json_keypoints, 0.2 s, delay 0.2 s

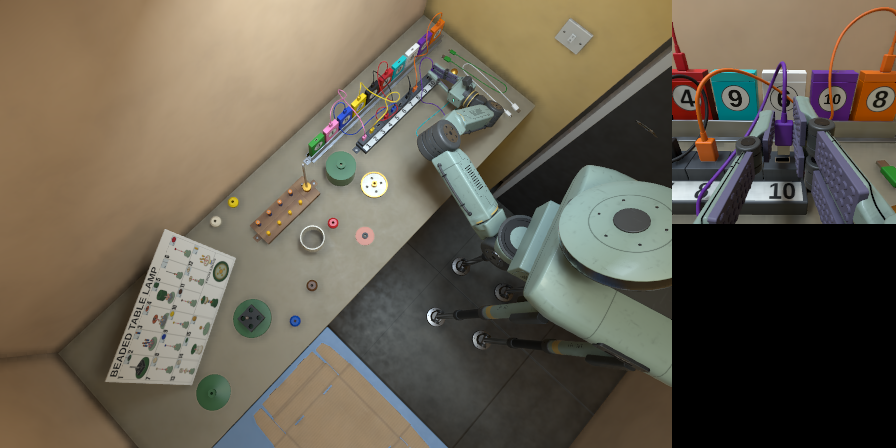R 669 -494 87, 96 -26 -9, -26 -97 0, 16. Base. Camera 563 445 1440, 10 -21 -97, -87 -49 1
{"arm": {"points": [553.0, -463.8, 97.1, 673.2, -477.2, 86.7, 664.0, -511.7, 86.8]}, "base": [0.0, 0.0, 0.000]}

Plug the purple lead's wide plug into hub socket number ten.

{"arm": {"points": [555.6, -463.4, 93.3, 673.7, -484.5, 82.7, 668.5, -503.8, 82.8]}, "base": [-0.1, 0.1, 0.000]}
